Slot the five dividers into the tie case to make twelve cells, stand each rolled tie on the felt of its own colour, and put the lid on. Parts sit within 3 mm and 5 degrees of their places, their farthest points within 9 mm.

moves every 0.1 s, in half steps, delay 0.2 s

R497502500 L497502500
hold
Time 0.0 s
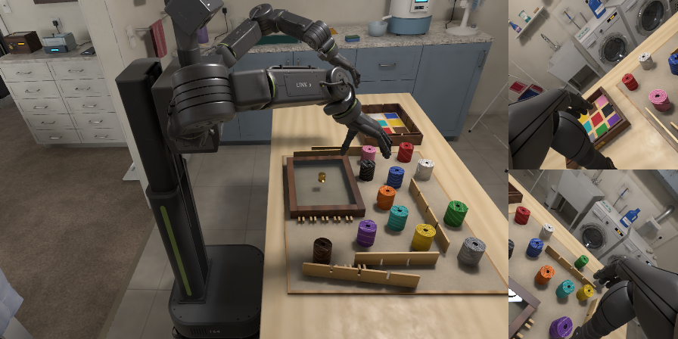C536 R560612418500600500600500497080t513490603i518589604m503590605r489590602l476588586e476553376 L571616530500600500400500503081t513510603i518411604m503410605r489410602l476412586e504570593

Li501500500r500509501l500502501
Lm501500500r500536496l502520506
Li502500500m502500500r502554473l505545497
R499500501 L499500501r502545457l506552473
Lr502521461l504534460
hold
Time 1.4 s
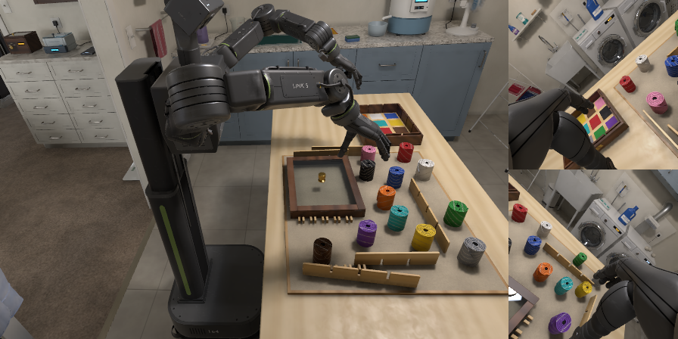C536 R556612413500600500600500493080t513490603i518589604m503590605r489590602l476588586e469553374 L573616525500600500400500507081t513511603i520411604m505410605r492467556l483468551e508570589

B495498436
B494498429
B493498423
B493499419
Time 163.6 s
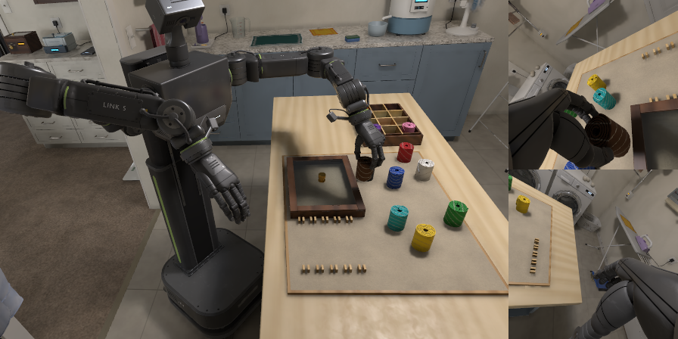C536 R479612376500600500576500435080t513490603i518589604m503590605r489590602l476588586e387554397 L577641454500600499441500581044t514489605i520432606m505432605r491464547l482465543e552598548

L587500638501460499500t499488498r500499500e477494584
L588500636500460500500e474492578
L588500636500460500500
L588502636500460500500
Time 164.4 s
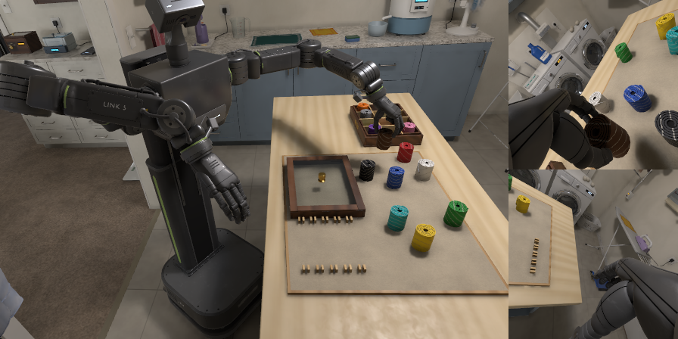C536 R479612376500600500576500435080t513490603i518589604m503590605r489590602l476588586e387553397 L604642495500600500414500550044t512489604i520432606m505432605r491464547l482465543e544598571

L588500636501460499500
L588500636500460500500t502487498m500506499
L588500636500460500500
L587500638500460500500
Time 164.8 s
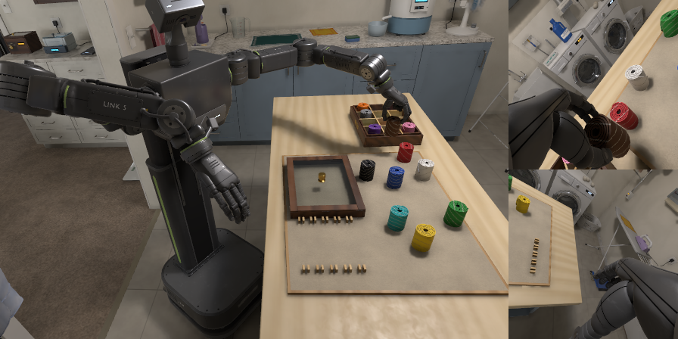C536 R479612376500600500576500435080t513490603i518589604m503590605r489590602l476588586e387553397 L616642513500600500406500534044t512489604i520432606m505432605r491464547l482465543e542598575

L587502638501462499500e507496490
L587504635501466499500e512496478
L580510625501466499500e518498467
L572516610501468499500
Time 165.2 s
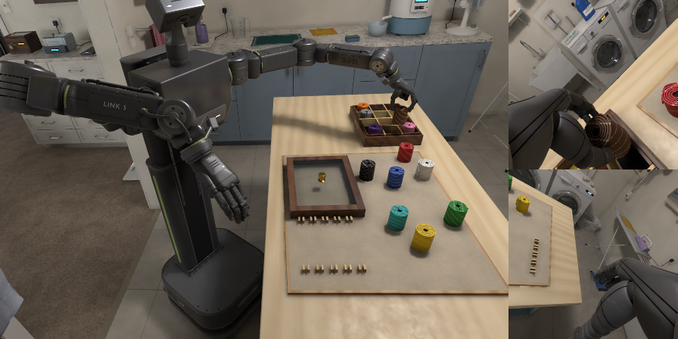C536 R479612376500600500576500435080t513490603i518589604m503590605r489590602l476588586e387553397 L632642536499600499401499512044t513489604i520432606m505432605r491464547l482465543e542598575

L552524583501468499500
L533528554501472499500
L517524528503480497500
hold
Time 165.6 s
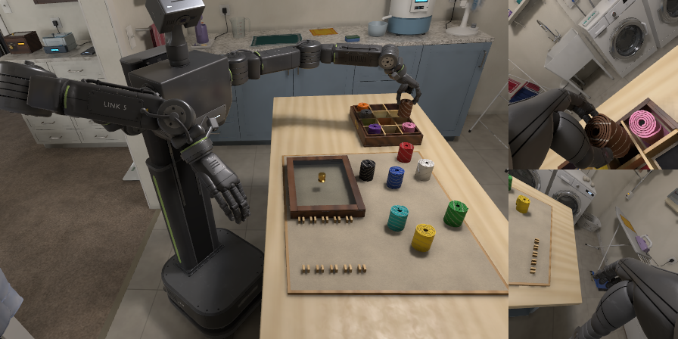C536 R479612376500600500576500435080t513490603i518589604m503590605r489590602l476588586e387553397 L641645551499600499400499496044t513489604i520432606m505432605r491464547l482465543e545599569

L503506503500494497500
hold
hold
Lt500488499
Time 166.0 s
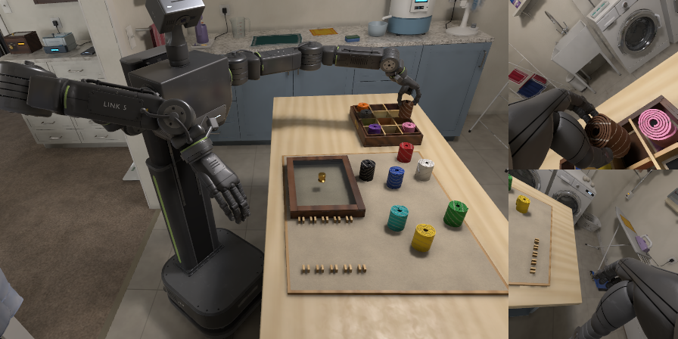C536 R479612376500600500576500435080t513490603i518589604m503590605r489590602l476588586e387553397 L642647552500600500400500491044t513489604i520432606m505432605r491464547l482465543e546599568

hold
hold
L496500498
hold
hold
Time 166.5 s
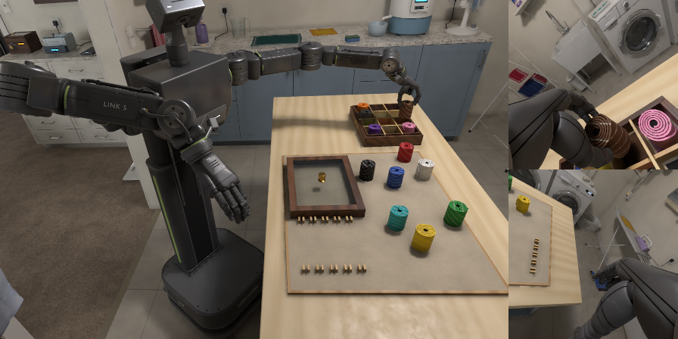C536 R479612376500600500576500435080t513490603i518589604m503590605r489590602l476588586e387553397 L642647552500600500400500490044t513489605i520432606m505432605r491464547l482465543e546599568

L496498498
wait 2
L497500500
hold
L497508503
L496522504
L496540504
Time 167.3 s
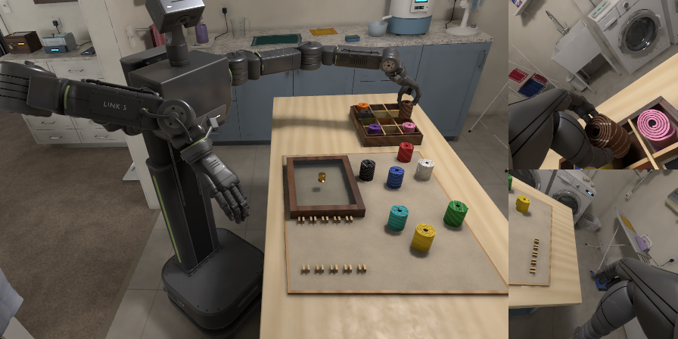C536 R479612376500600500576500435080t513490603i518589604m503590605r489590602l476588586e387553397 L642647552500600500400500490044t513489605i520432606m505432605r491464547l482465543e546599568

L496562504
L497570503
L499570501
L499558501
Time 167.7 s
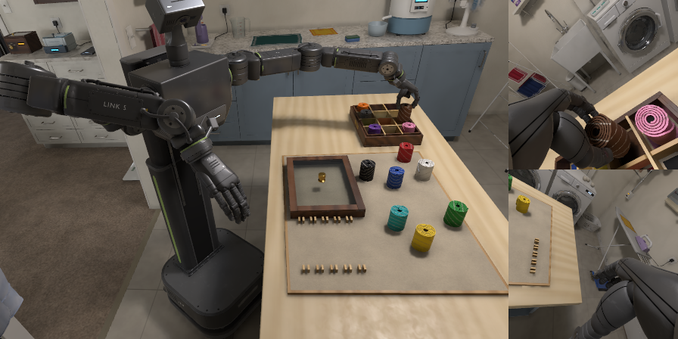C536 R479612376500600500576500435080t513490603i518589604m503590605r489590602l476588586e387553397 L642653552500600500400500490044t513489605i520432606m505432605r491464547l482465543e546602568

L497546500
L497532500t500494500i500503500m500503500
L497520500t501500500i500501500m500501500
Lt500501500i500499500m500499500
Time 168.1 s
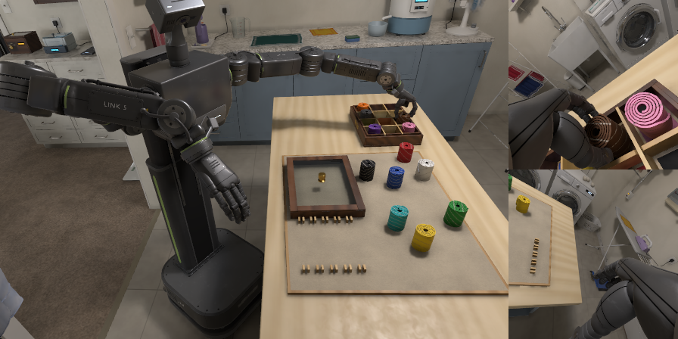C536 R479612376500600500576500435080t513490603i518589604m503590605r489590602l476588586e387553397 L642662552500600500400500490044t513489605i520432606m505432605r491464547l482465543e546605566

Lt500501500i500498500m500498500
Lt500502500i500497500m500497500
L499502501t500502500i500497500m500497500
Lt500503500m500497500r500500501l500500501
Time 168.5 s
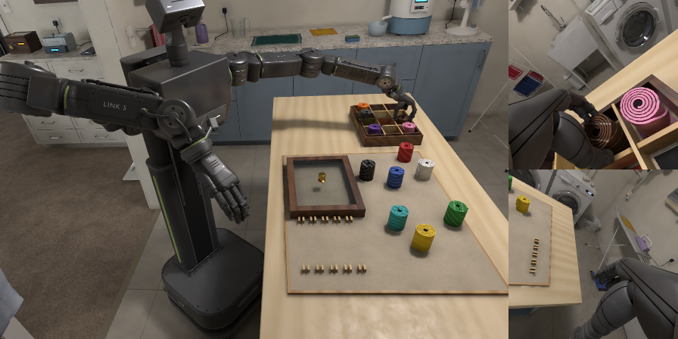C536 R479612376500600500576500435080t513490603i518589604m503590605r489590602l476588586e387553397 L642663552500600500400500490048t513491605i520430606m505431606r491464547l482465543e546606566

Lr500502503l500501503
Lr500503504
L497492500r500501504l501502504
L497478500r500500503l500500502
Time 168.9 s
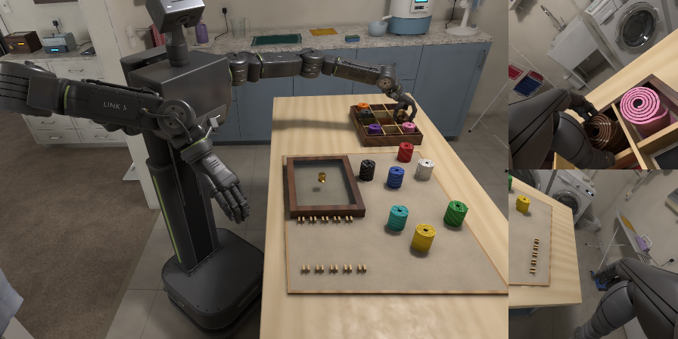C536 R479612376500600500576500435080t513490603i518589604m503590605r489590602l476588586e387553397 L642663552500600500400500490053t513494605i520428606m505428606r492466550l482466545e546606566

L496458487r500500503l500500501
L494442467500504500500l500500501
L490436436500506500500i500499500r500500502
L485442405500510500500r500500502l500500501e509472489
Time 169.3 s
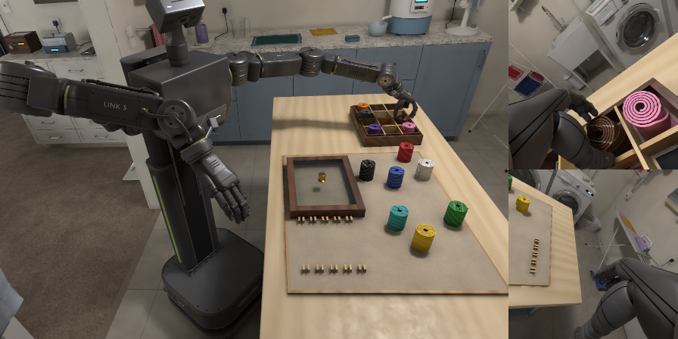C536 R479612376500600500576500435080t513490603i518589604m503590605r489590602l476588586e387553397 L642659551500600500400500490054t513494605i520428606m505427606r492466554l482466548e546604567

L483458379500510500500m500499500l500500501
L481474362500512500500
L480488355500512500500t500501500
L480496352500512500500
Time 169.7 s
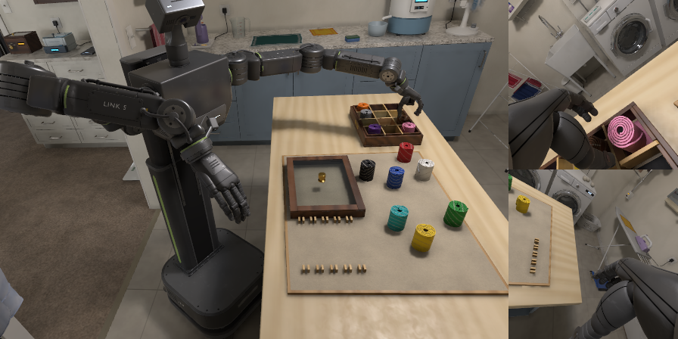C536 R479612376500600500576500435080t513490603i518589604m503590605r489590602l476588586e387553397 L640651535500600500400500495054t513494605i520427606m505427606r492466555l482466549e547601564

L479498351500514500500
L479500351500514500500
L479500351500514500500i500499500m500499500
L479500351500512500500e513498409
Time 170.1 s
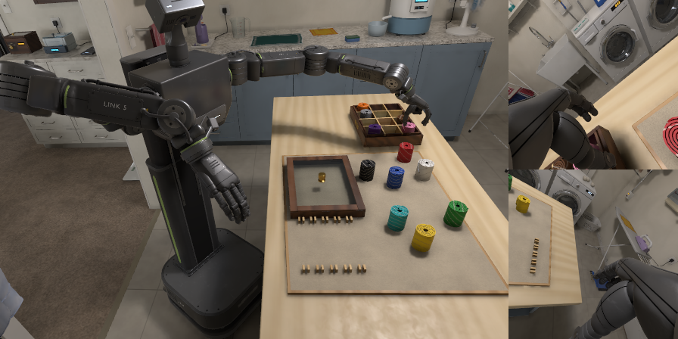C536 R479612376500600500576500435080t513490603i518589604m503590605r489590602l476588586e387553397 L637651516500600500400500501055t513495605i520427606m505427606r492466556l482466549e550601557

L480502352500512500500e511498397
L480504352500510500500e506498388
L480508361499510499500t500501500
L481514373499510499500
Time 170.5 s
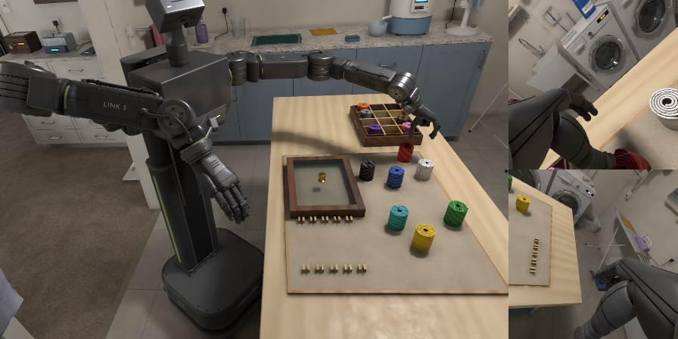C536 R479612376500600500576500435080t513490603i518589604m503590605r489590602l476588586e387553397 L635651493500600500400500508056t513495605i520426606m505426606r492466556l482466549e552601544

L484520400499510499500
L488528432500510500500
L493526460500508500500
L496520481
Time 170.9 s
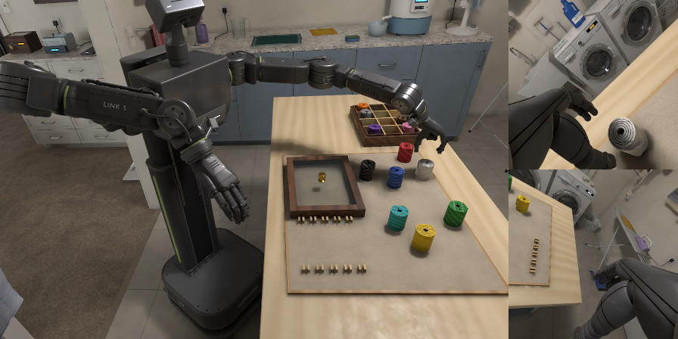C536 R479612376500600500576500435080t513490603i518589604m503590605r489590602l476588586e387553397 L632653473500600500401500513057t513495605i520426606m505426606r492466556l482466549e551603526

hold
hold
hold
hold
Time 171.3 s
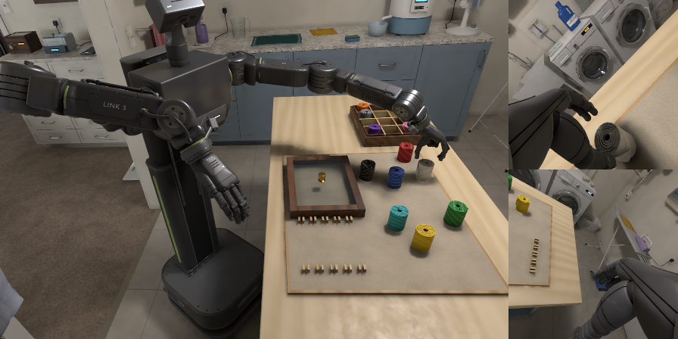C536 R479612376500600500576500435080t513490603i518589604m503590605r489590602l476588586e387553397 L632656471500600500401500516057t513495605i520426606m505426606r492466556l482466549e551604523

L497512503
L497522503
L497532503
L497536503t500498500i500501500m500503500l501501501
L497534503t500496500i500504500m500505500
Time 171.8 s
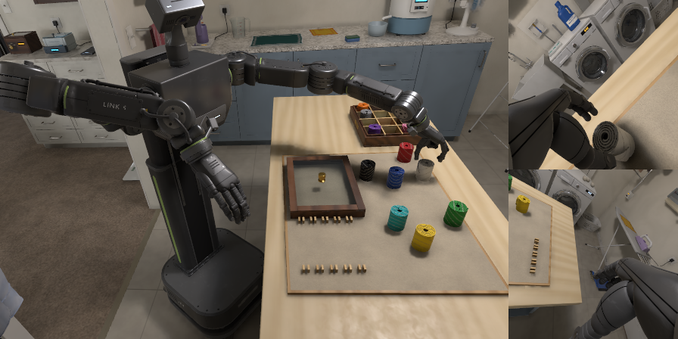C536 R479612376500600500576500435080t513490603i518589604m503590605r489590602l476588586e387553397 L632658471500600500401500516057t513495605i520426606m505426606r492466556l482466549e551605522

L499528501
L499520501t499496500i500504500m500505500
Lt499496500i500504500m500505500
Li500504500m500505500
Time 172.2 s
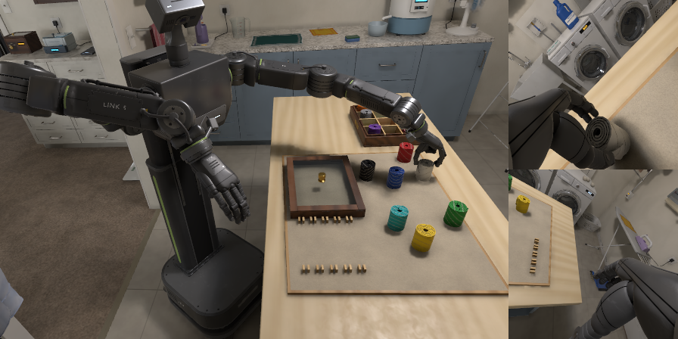C536 R479612376500600500576500435080t513490603i518589604m503590605r489590602l476588586e387553397 L632663471500600500401500516049t513492605i520430606m505431606r492466556l482467550e550607521

Lt500501500i500505500m500500499
Lt500499500i499500500m500501500
Lt501494499i499502499m500503499r500500499l500500499
Lt501488499i499503499m500506499r500500497l500500498
Lt501487499i500505500m500507499
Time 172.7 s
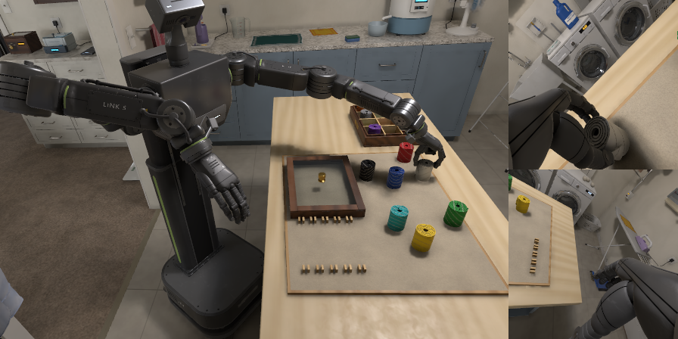C536 R479612376500600500576500435080t513490603i518589604m503590605r489590602l476588586e387553397 L632663471500600500401500516047t512492605i520433606m505432605r492466556l482467550e550608521

Li500505500l501500498
Lt500487499i500507500m500508499r500500498l501500498
Lr500500498
L500502503i499506499r500500498l500500498
hold
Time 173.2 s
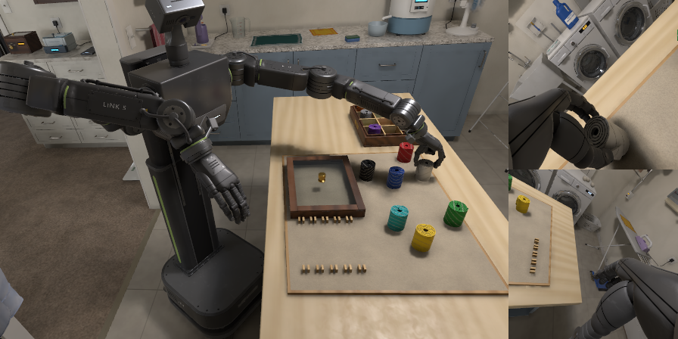C536 R479612376500600500576500435080t513490603i518589604m503590605r489590602l476588586e387553397 L632663471500600500401500516044t513490605i520434606m505434605r492466552l483467547e550608521

Lr500500498l500500498
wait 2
L499486501r500499498l500499499
L498466504
L497436511
L496412523
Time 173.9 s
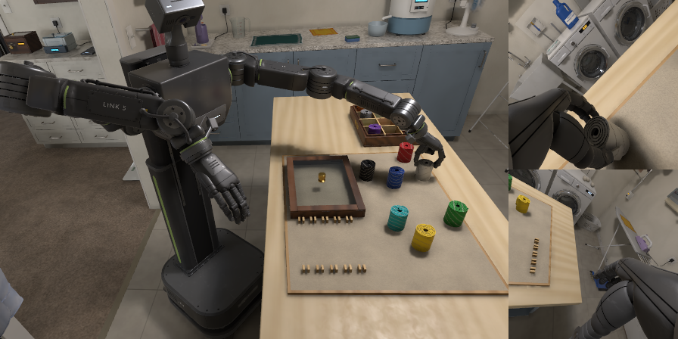C536 R479612376500600500576500435080t513490603i518589604m503590605r489590602l476588586e387553397 L632663471500600500401500516044t513490605i520434605m505434605r492466549l482467544e550608521

L495400554500496500500e514448571
L494402582500490500500r499499499l500499499e511446594
L493424616500486500500
L491450637500482500500
